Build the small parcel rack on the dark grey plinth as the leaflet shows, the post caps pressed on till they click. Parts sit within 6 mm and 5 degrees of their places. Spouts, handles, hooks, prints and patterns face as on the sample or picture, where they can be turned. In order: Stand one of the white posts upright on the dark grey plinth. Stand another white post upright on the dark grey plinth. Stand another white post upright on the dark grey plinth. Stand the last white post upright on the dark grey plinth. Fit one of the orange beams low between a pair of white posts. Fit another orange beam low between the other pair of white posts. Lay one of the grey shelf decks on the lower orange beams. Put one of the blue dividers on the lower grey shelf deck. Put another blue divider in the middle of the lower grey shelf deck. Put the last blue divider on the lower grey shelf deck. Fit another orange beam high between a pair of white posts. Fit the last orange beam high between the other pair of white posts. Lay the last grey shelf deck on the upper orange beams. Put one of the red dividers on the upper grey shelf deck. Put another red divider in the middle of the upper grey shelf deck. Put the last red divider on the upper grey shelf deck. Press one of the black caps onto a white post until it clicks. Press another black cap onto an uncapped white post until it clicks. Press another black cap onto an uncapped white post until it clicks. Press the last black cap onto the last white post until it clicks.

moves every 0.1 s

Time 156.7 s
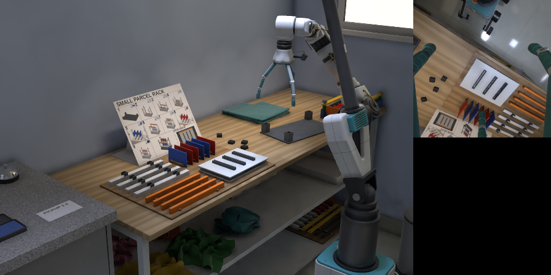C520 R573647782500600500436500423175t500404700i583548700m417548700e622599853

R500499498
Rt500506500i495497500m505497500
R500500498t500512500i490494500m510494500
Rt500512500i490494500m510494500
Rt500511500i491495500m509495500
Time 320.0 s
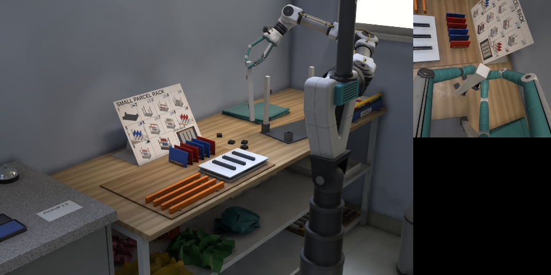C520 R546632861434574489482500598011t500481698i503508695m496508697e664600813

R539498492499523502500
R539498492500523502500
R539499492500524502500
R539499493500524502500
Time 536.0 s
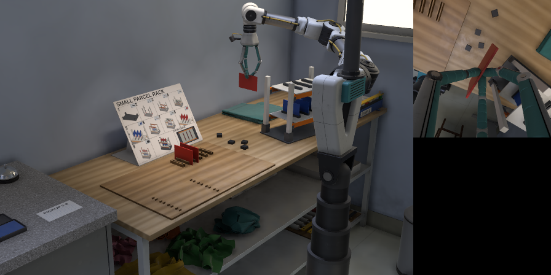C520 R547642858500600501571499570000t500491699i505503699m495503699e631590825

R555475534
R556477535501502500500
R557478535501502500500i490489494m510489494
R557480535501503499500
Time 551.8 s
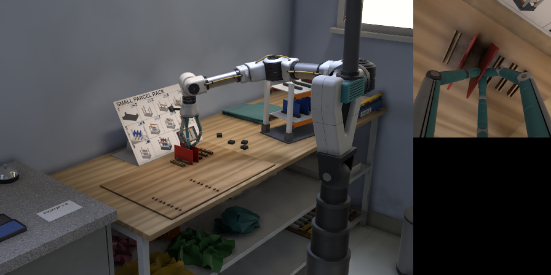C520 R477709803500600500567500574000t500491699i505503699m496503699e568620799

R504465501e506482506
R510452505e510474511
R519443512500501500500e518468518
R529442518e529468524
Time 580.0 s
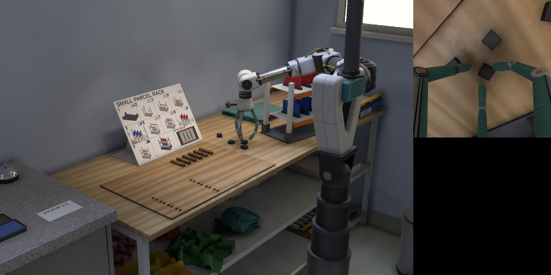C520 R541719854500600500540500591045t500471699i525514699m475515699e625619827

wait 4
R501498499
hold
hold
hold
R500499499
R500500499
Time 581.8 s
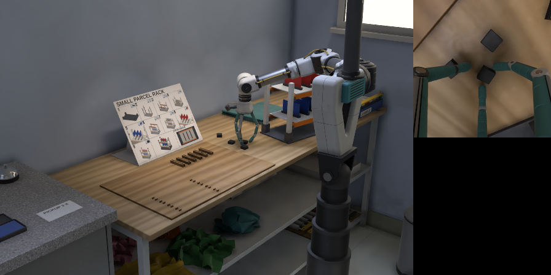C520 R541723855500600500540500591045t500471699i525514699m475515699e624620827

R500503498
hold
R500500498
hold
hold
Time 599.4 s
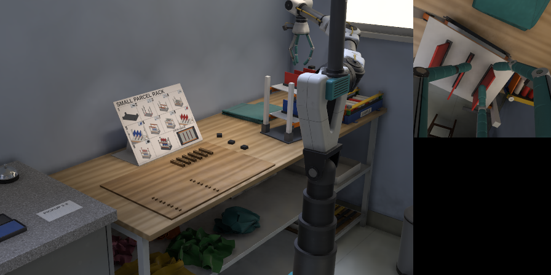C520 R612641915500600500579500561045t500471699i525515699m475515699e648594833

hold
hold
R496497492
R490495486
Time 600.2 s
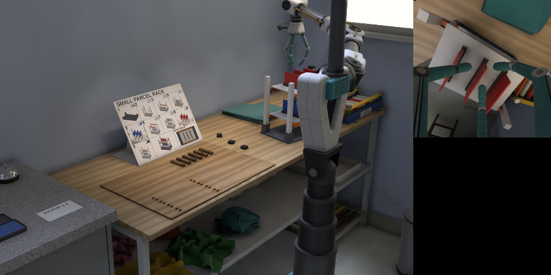C520 R603639906500600500578500562045t500471699i525515699m475515699e652596832

R453496448e504500499
R452499448500497501500e501498500
R452502448
R452506447499497501500
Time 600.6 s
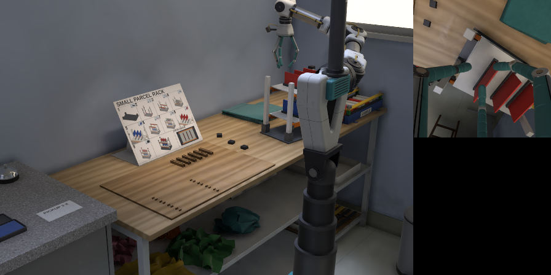C520 R587639889500600501576499565045t500471699i525515699m475515699e654596832

R453510448
R453514449499497500500
R454518450e488499503
R456522451499498500500
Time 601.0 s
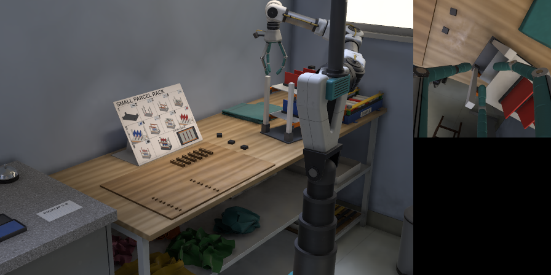C520 R573643874500600501574499567045t500471699i525515699m475515699e650596833

R457527452499498501500
R459533454500497501500
R461539457
R464543460500498500500
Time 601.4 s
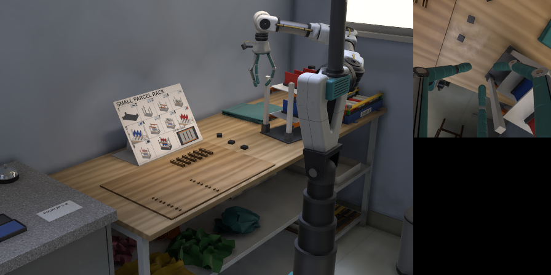C520 R557655857500600501572499569045t500471699i525515699m475515699e644597834

R467548464e480510505
R471553467499498501500e483510504
R475557472e484513504
R479560475
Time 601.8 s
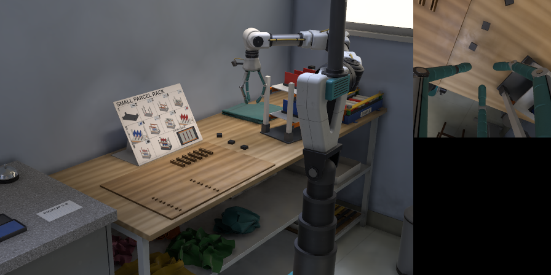C520 R546672846500600500571499570045t500471699i525515699m475514699e637600836

R482562479500499500500
R485565483
R488566486
R491566489500499501500
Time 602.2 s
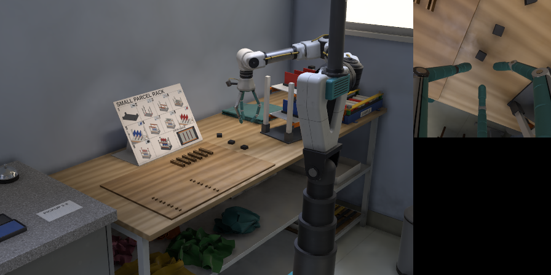C520 R540694840501600500571499571045t500471699i525515699m475514699e631607837

R494564492e490524501
R497560495e490522500
R499546497
R500532498
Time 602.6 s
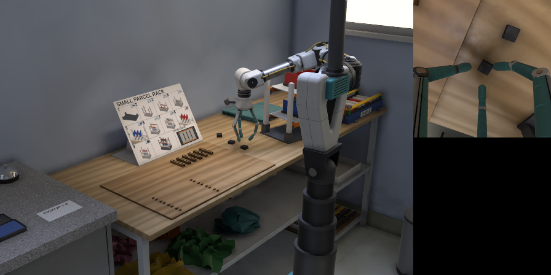C520 R539715839501600500570500571045t500471699i525515699m475515699e626615837

R500517498
hold
hold
hold
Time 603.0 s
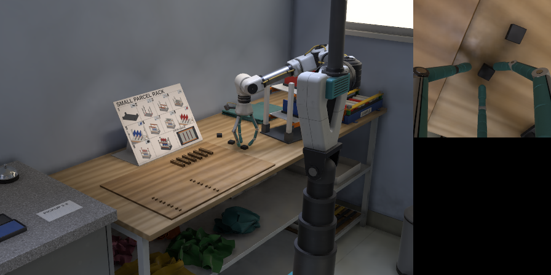C520 R539720838500600500570500571045t500471699i525515699m475515699e626617837

hold
hold
hold
R500498500
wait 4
R500500498
R500502497
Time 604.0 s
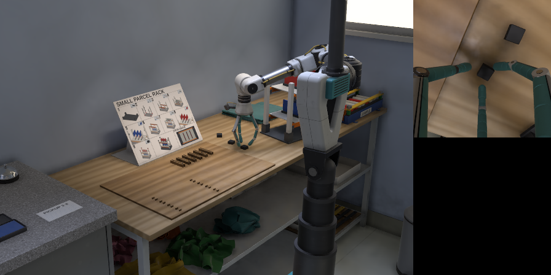C520 R539719839500600500570500571045t500471699i525515699m475515699e626617837

R500504497
R500505498501501500500
R500505499
R500505499
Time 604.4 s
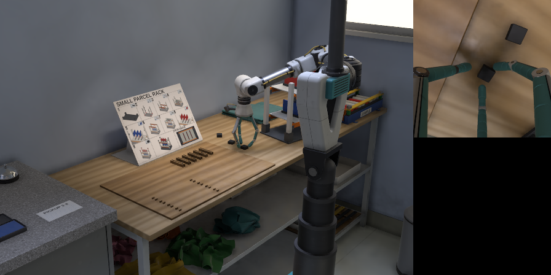C520 R539721839500600500570500571045t500471699i525515699m475515699e625618837

R500505499500500500500
R500505498
R500504498
R500503498
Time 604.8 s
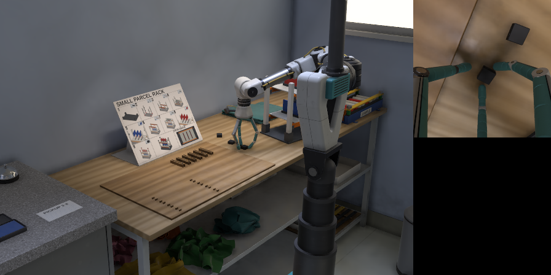C520 R539723839500600500571500571045t500471699i525515699m475515699e625619837

hold
hold
hold
Rt500502500i498499500m502499500
Rt500504500i496498500m504497500
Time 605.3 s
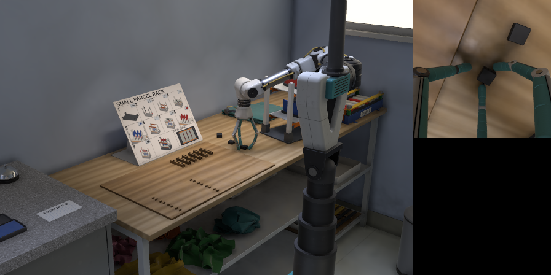C520 R539724838500600500571500571044t500472699i525515699m476514699e625619837

Ri496498500
Rt500504500i496498500m504498500
Rt500504500i497498500m504498500
Rt500504500i497498500m504498500
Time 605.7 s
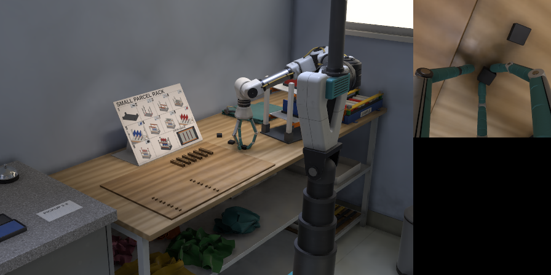C520 R538724838500600500570500571031t500478699i520512699m481511699e625619837

Rt500504500i497498500m504498500
Rt500504500i501500500m500501500
Rt500504501i501501500m499501500
Rt500504501i500501500
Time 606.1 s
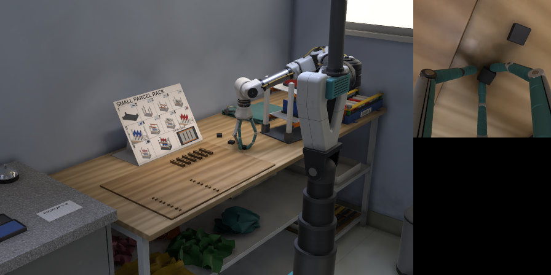C520 R538724838500600500570500571028t500483700i521512699m481511700e625619837

Rt500505500
Rt500506500
Rt500506500
Rt500505500
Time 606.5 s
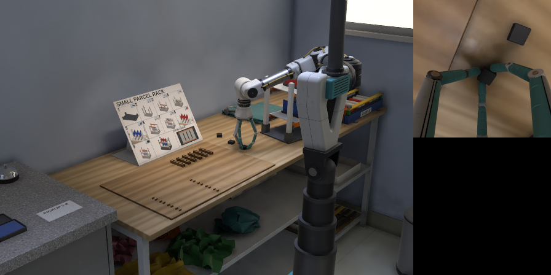C520 R538724838500600500570500571024t500491700i520512700m481511700e625619837

Rt500506500
Rt500506500
Rt500503499i495497499m505497499
Rt500506497i489493497m512493497
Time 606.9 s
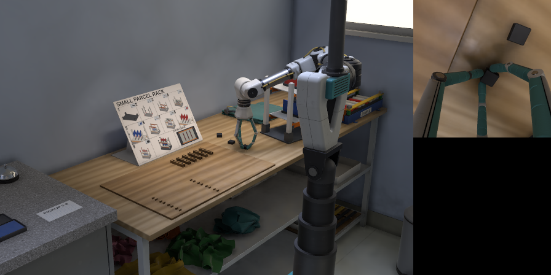C520 R538724838500600500570500571019t500496700i520511699m481511700e625619837

Rt500506497
Ri490496497m510496497
hold
hold
R501492499
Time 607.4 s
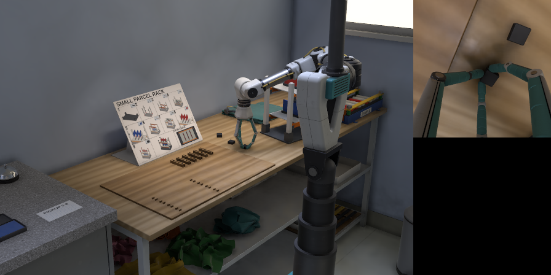C520 R538724838500600500570500571016t500497699i518510699m483509699e625619837

R501484499
R502468500
R503454500500501500500e511481501
R506442502500502500500e516476500
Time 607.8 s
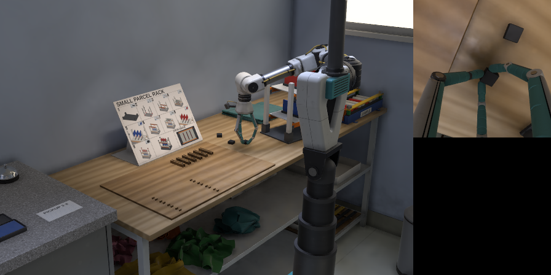C520 R539716839500600500571500571016t500497699i518510699m483509699e627616837

R509435503500504500500e518474500
R513432506500505500500e521476498
R517434508500507499500e522479498
R520434511500508499500e523480496
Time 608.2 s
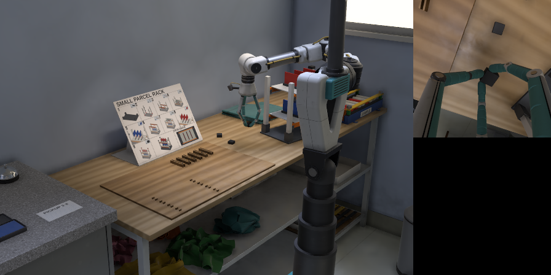C520 R543694841499600501574500567016t500497699i518510699m483509699e634607837

R523437512500510499500e523483496
R526438515500511500500e526485495
R530440517500513500500e527487494
R534443519500514500500e528488493
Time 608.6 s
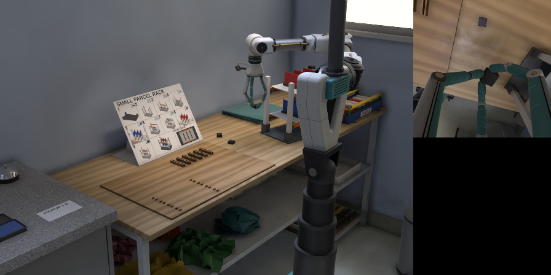C520 R551673846499600501582500557016t500497699i518510699m483509699e643602835

R538446521500515499500t500504499i490495497
R540449523499516499500
R543451524499517499500
R545455526500519499500
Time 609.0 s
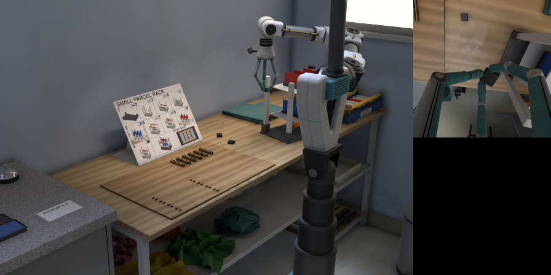C520 R563658853500600500590500543016t500497699i518510699m483509699e653599833

R547458528500520500500
R549462528500521500500
R551464529500521500500
R552468530500521499500
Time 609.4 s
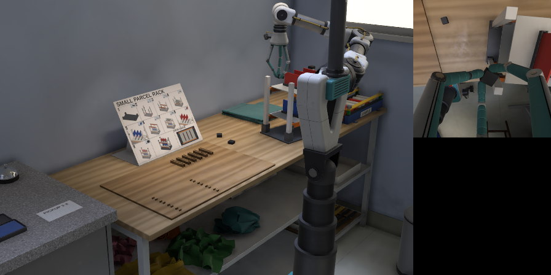C520 R581643864499600500598501518016t500497699i518510699m483509699e661599830

R553470531500522499500e520500491
R552474530500521499500
R550477529501521499500e517496491
R551480529501521499500e517492490
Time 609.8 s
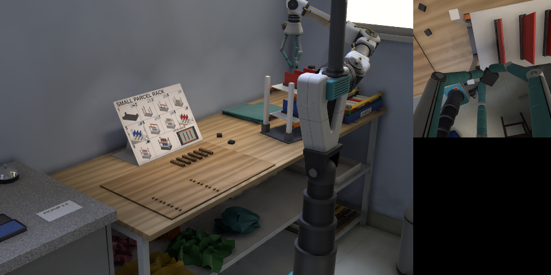C520 R598634875499600500600501493016t500497699i518510699m483509699e667599827

R553481530501522499500e515486490
R555483532500523499500e513486490
R557486532500523500500e511486491
R557488533501524500500e508488493
